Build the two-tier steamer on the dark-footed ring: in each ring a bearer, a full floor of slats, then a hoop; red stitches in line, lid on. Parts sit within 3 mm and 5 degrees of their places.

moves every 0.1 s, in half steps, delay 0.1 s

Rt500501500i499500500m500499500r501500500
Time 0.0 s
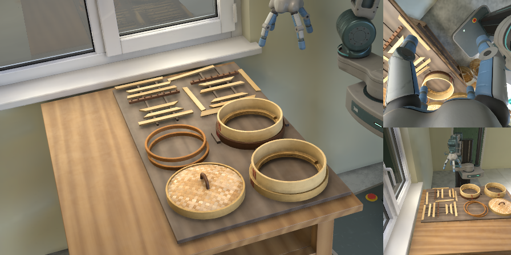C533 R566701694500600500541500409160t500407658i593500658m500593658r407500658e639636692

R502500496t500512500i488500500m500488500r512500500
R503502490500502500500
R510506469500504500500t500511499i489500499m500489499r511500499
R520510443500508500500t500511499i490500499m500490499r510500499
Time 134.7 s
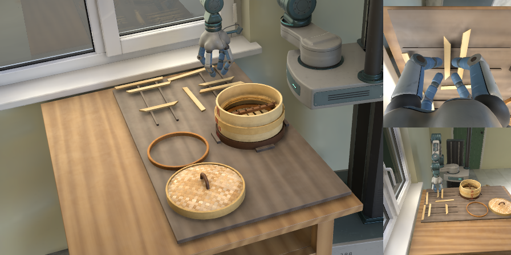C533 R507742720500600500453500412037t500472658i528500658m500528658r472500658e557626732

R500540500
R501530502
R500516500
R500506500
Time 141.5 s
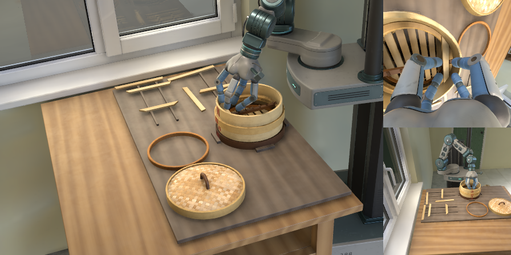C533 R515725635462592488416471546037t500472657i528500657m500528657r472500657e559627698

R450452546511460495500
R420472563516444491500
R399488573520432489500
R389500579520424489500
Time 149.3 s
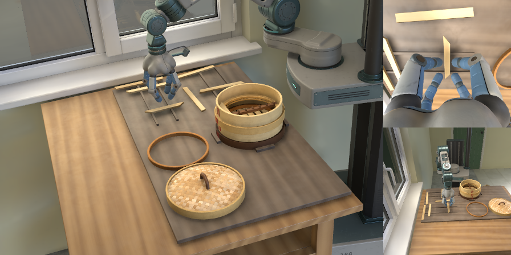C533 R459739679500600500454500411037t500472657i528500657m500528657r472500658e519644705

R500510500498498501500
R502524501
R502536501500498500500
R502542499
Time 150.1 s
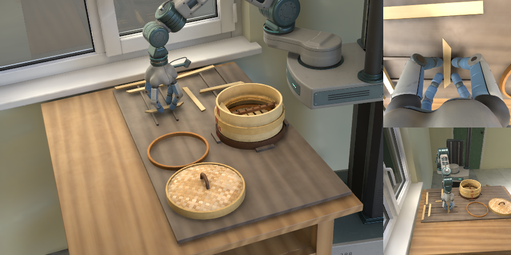C533 R459750679500600500455500411037t500472657i528500657m500528657r472500658e516648704

hold
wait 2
Rt500505500i496500500m500495500r505500500
hold
Rt500505500i496500500m500495500r505500500
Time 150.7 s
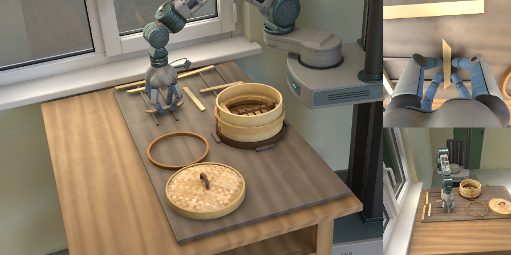C533 R459751679500600500455500411035t500473657i527500657m500527657r473500658e516648704

Rt500505500i496500500m500495500r505500500
Rt500505500i496500500m500499500r505500500
Rt500501499i499500499m500498499r502500499
Rt500503498i495500498m500493497r506500497
Rt500504498i493500497m500491496r508500496
Rt500504498r507500497
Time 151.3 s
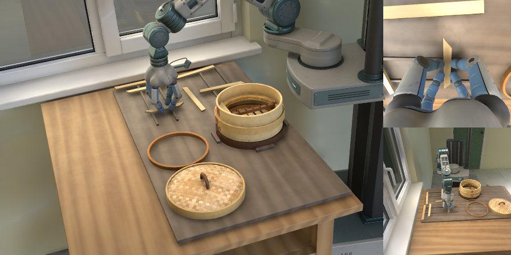C533 R459750679500600500455500411024t500479657i523500657m500522657r479500657e516648704

Rt500504499i494500498r506500498
Rt500503499i495500498m500494498r506500498
Rt500503499r506500497
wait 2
R502498499500498500500
R506488498500496500500
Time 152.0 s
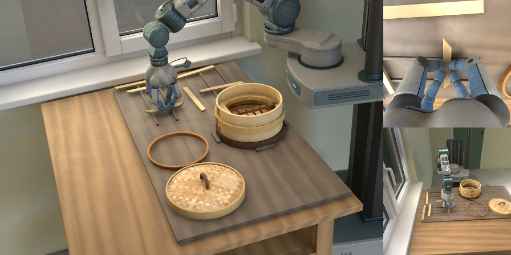C533 R459750679500600500455500411017t500482656i519500656m500518656r482500656e516648704

R521460492499490498500e523484508
R541430483497478495500
R574406468493460489500
R602396456493446483500
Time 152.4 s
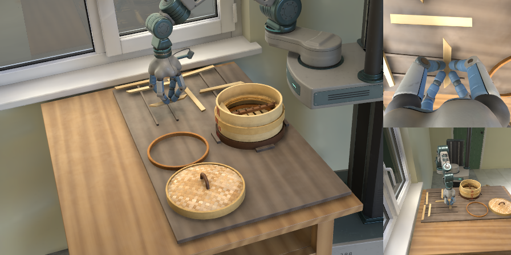C533 R466740677502600498466499406017t500482656i519500656m500518656r482500656e521644706

R620394447493436481500
R628404445490432480500
R630430444490430480500
R632458444490428478500
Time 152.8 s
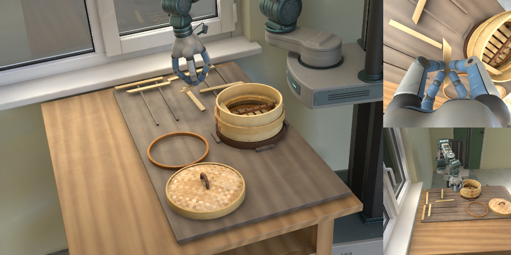C533 R491719666515599496511495401017t500482656i519500656m500518656r482500656e534633708

R631482442492428477500
R631496442492428477500
R631502442490430478500
R628504443490432480500
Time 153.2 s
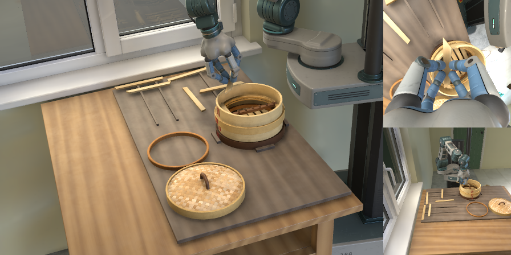C533 R519715654529596503558485420017t500482656i519500656m500518656r482500656e540629704

R613508449491440482500
R592514459493452483500
R560518476495468489500
R530518488497484495500e499512482
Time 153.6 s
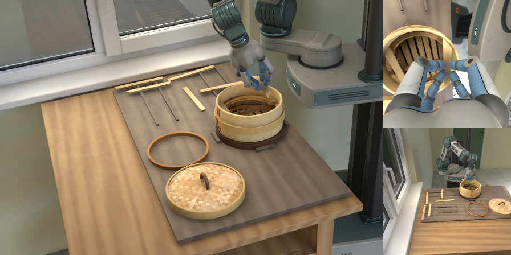C533 R541717644537592511582473449017t500482656i519500656m500518656r482500656e542629694

R511512495499494496500e495512491
R504504499499498498500
hold
R500500500
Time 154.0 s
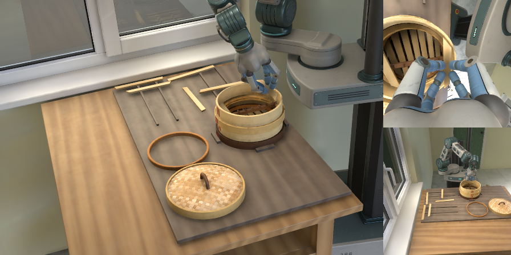C533 R543719643538592512584471453017t500482656i519500656m500518656r482500656e542631692

hold
hold
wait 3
R498500501
R496502501500502500500
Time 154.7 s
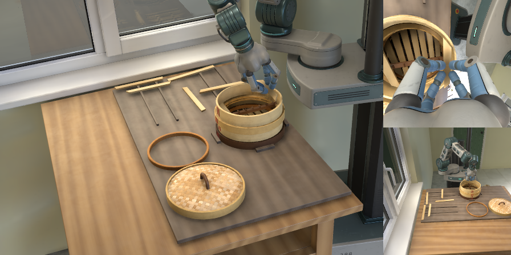C533 R543719643538592512584471453017t500482656i519500656m500518656r482500656e542631692

R496508501
R498518501
R501528502
R505536503
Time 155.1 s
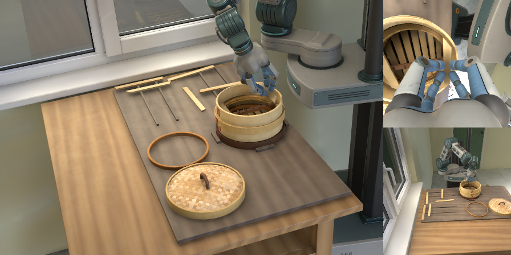C533 R542722643539591512583471452017t500482656i519500656m500518656r482500656e541632692

R509538504
R509534502
R504528501
R500518500
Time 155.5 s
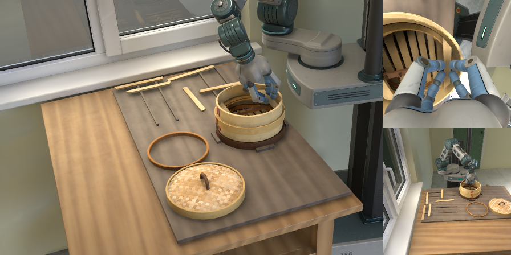C533 R544729644539591512583471452017t500482656i519500656m500518656r482500656e542633691

R501508502
R500502500
hold
hold
Rt500502499i496500498m500495498r505500498
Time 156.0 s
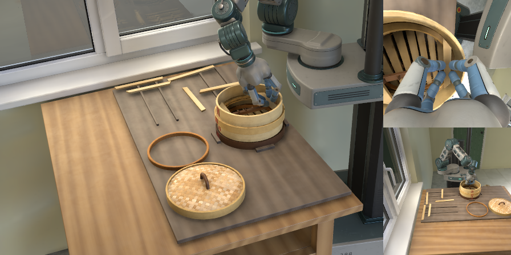C533 R544731644539591512583471452017t500482656i519500656m500518656r482500656e541634690

Rt500497500i501500500m500501499r499500500
Rt500492501i507500501m500507501r492500501
Rt500490502i509500502m500509502r490500502
Rt500493501r492500501
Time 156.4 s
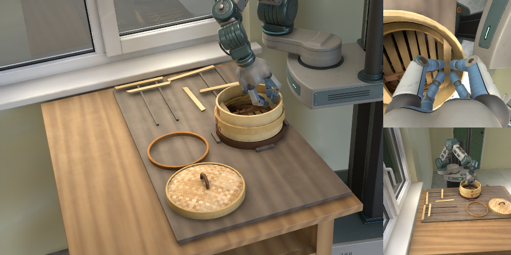C533 R544731644539592512583471452026t500477657i522500656m500522656r478500656e542634690

Rm500505501
hold
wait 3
R498492501
R496482501
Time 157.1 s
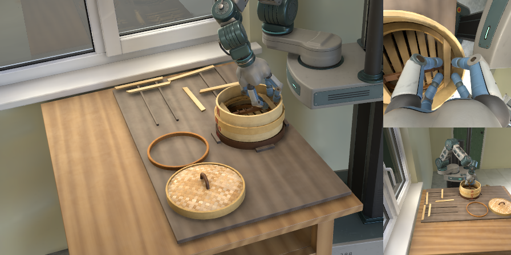C533 R544731644539592512583471452037t500472657i527500658m500528658r472500657e542634690

R490460503500502500500
R486444508502508501500
R475440530503522505500
R467450554506538509500
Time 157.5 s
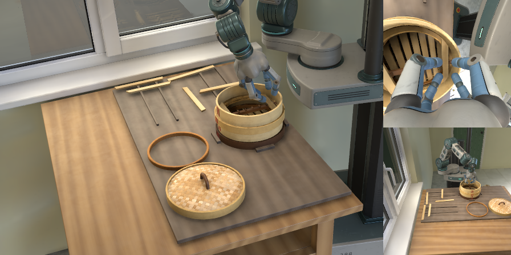C533 R542724644538592511582472450037t500472657i527500658m500528658r472500657e542632693

R461468585508558514500
R456488607511572518500
R455500618511578520500
R454508620512580522500
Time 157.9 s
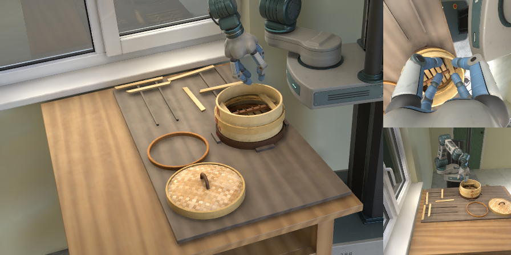C533 R534717661532595502558482421037t500472657i527500658m500528658r472500657e550626711

R452528621512582522500
R452548623514582521500
R452564621514580521500
R454572614514578521500
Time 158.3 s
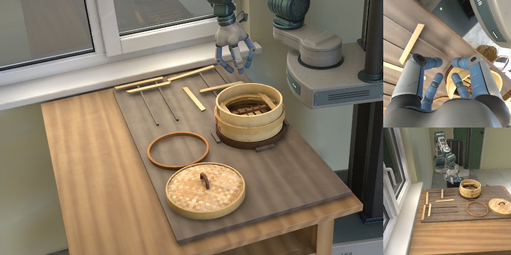C533 R523722686517598496504495400037t500472657i527500658m500528658r472500657e563623726

R462570597511566520500
R469560577509552516500e492512508
R479540547507532511500e490510503
R489522522503516505500e492506500
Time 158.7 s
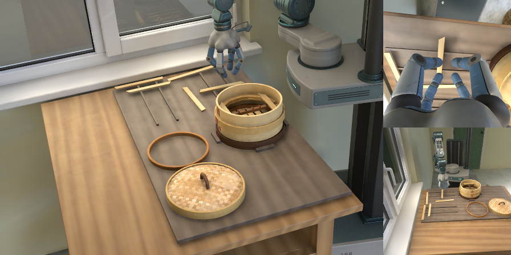C533 R515736707502600498457500410037t500472657i527500658m500528658r472500657e564624730

R495508505e496500499
Re498500501
R500500500
hold
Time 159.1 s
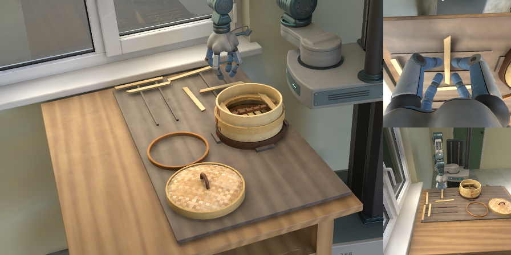C533 R514739710500600500450500413037t500472657i527500658m500528658r472500657e563625730

hold
R493504498
R486512495
R484526494
R484536496
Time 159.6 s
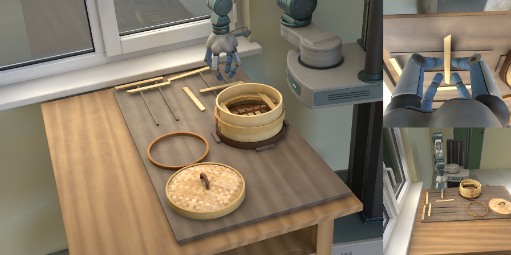C533 R512740710500600500451500413037t500472657i527500658m500528658r472500657e561625729

R491542496
R496540499
R500530500
R500516500
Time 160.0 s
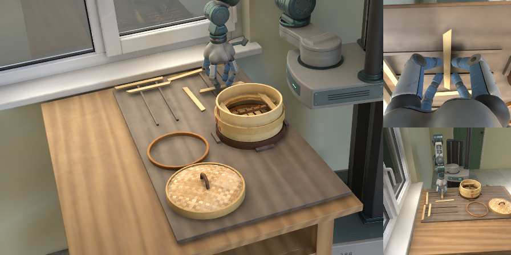C533 R510749709500600500451500413037t500472657i527500658m500528658r472500657e553628726

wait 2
R500500500
hold
Rt500505500i495500500m500494500r504500500
hold
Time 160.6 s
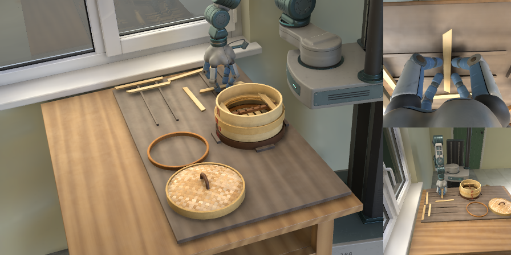C533 R510751709500600500451500413037t500472657i527500658m500528658r472500657e552629726

Rt500505500i495500500m500494500r504500500
Rt500505500i495500500m500494500r504500500
Rt500501500i498500499m500497499r501500500
Rt500503498i493500497m500493497r505500498
Rt500506497i490500495m500490495r509500496
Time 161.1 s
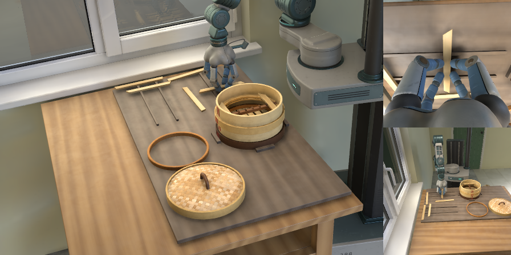C533 R510751709500600500451500413026t500477658i523500658m500522658r476500658e552629726

Rt500505498i493500497m500493497r507500497
Ri496500498m500495497
Rt500503499i495500498m500495498r505500498
Rm500494498
hold
R500498500
R503488497500504500500
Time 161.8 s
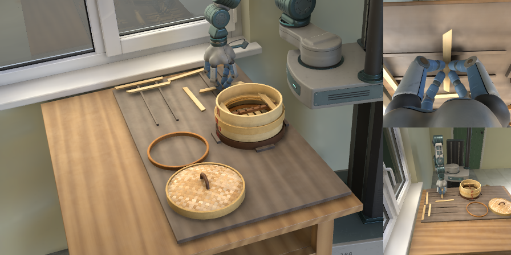C533 R510750709500600500451500413017t500481656i518500656m500517656r480500656e552629726

R509464481502512499500
R516436460506524498500
R528412428507544496500
R540398400509564494500
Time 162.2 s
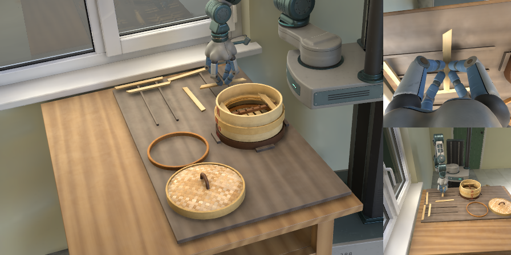C533 R512743705500600501443501418017t500481656i518500656m500517656r480500656e557626726

R546396380512576493500
R551404373514582490500
R552428368514584490500e479508452
R552454370512582491500
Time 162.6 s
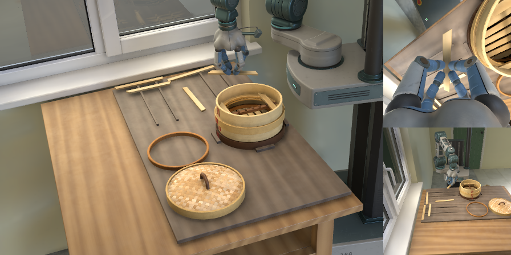C533 R521722682507599507410509457017t500481656i518500656m500517656r480500656e562623722

R553478372512582493500
R549494375512580493500
R543508391510570491500
R535516414506558492500
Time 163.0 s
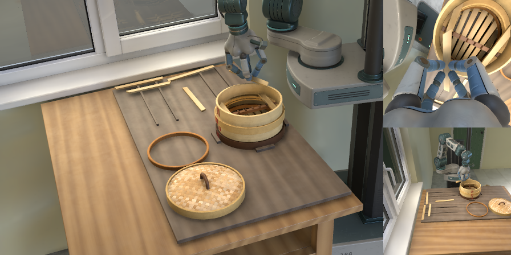C533 R532715655517598510402515516017t500481656i518500656m500517656r480500656e554626707

R522520444503538495500
R513518470501520498500
R506510490
R501504498
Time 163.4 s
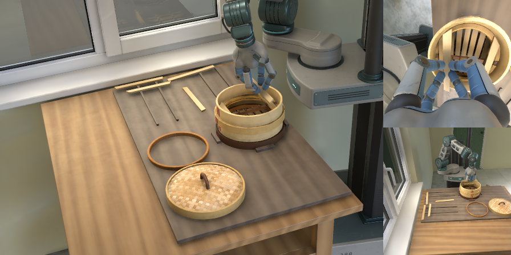C533 R537719642523597508412517545017t500481656i518500656m500517656r480500656e548628697

hold
hold
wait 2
R499500498
R499504498500502500500
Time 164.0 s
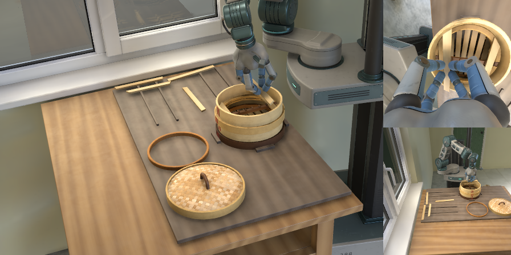C533 R538719642523597507412517545017t500481656i518500656m500517656r480500656e548629697

R501508498
R502518499
R502528499
R505536503
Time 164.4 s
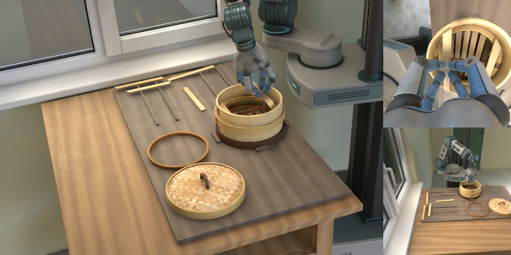C533 R538722641523597507413517546017t500481656i518500656m500517656r480500656e548629696

R509538504
R509534502
R504528501
R500518500
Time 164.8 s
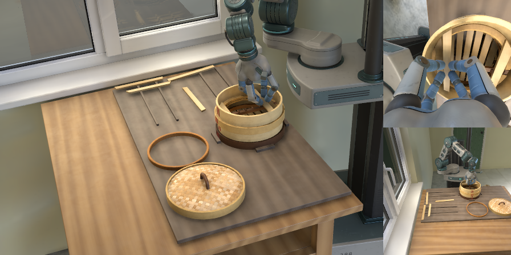C533 R539730642523597507413517546017t500481656i518500656m500517656r480500656e548630694

R501508502
R500502500
hold
hold
R500500500t500502499i496500498m500496497r504500498
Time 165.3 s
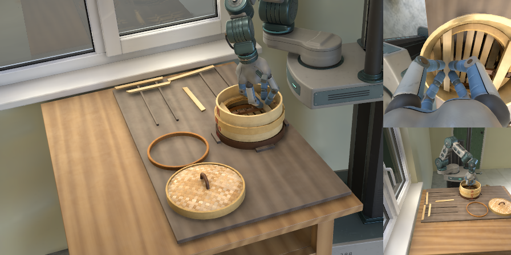C533 R539731642523597507413517546017t500481656i518500656m500517656r480500656e548631693

Rt500497500i502500500m500502499r499500500
Rt500493501i508500501m500509501r494500501
Rt500492502i510500502m500511502r492500502
Rt500494501
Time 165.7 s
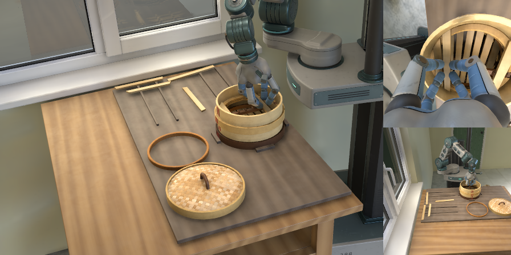C533 R539731642523597507413517546026t500476657i522500656m500521656r477500656e548631693

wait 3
Ri501500500
hold
hold
R498490501
R493476504500498500500
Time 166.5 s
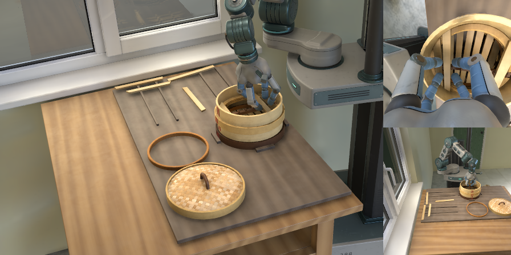C533 R539731642523597507413517546037t500472657i528500657m500528657r473500658e548631693

R478454512498492501500
R460438527498484501500
R433440551497470503500
R411454569495460503500
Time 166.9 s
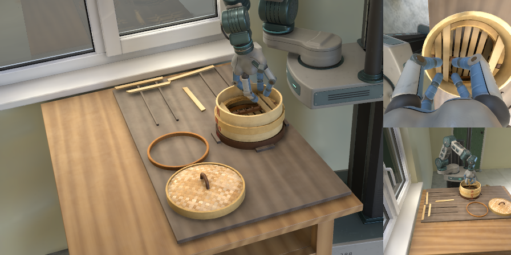C533 R535723645522597507410517540037t500472657i528500657m500528657r473500658e548629698

R398476583493452504500
R394492591493448504500
R394500593493448504500
R392500593493448506500e487512530
